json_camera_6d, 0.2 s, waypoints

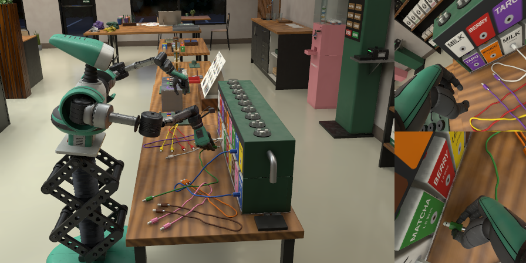R 81 80 2086, 48 51 71, 5 79 -61, 5, tips 17 32 123, 16 59 125, 6 45 62, -10 43 55, -22 42 50. L -90 -217 2289, 2 94 35, -98 9 -20, 13, tips 15 -27 124, 15 -67 126, 6 -43 74, -10 -41 66, -22 -40 59. Base. Camera 875, -2 -93 -36
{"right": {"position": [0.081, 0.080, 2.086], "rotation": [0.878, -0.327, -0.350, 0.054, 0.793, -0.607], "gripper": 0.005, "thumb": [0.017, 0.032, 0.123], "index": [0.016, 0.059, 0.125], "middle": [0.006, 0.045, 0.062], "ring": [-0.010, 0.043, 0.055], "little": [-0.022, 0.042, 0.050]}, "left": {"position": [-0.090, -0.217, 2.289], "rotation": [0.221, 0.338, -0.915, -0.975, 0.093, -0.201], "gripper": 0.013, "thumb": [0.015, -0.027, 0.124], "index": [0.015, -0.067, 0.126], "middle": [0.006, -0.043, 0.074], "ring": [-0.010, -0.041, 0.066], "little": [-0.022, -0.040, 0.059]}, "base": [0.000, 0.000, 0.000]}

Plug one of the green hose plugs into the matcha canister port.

{"right": {"position": [0.085, 0.081, 2.086], "rotation": [0.877, -0.333, -0.347, 0.061, 0.793, -0.607], "gripper": 0.000, "thumb": [0.020, 0.048, 0.118], "index": [0.019, 0.041, 0.118], "middle": [0.006, 0.045, 0.062], "ring": [-0.011, 0.043, 0.055], "little": [-0.022, 0.042, 0.050]}, "left": {"position": [-0.090, -0.217, 2.289], "rotation": [0.221, 0.338, -0.915, -0.975, 0.093, -0.201], "gripper": 0.014, "thumb": [0.015, -0.027, 0.124], "index": [0.015, -0.066, 0.126], "middle": [0.006, -0.043, 0.074], "ring": [-0.010, -0.041, 0.066], "little": [-0.021, -0.040, 0.059]}, "base": [0.000, 0.000, 0.000]}
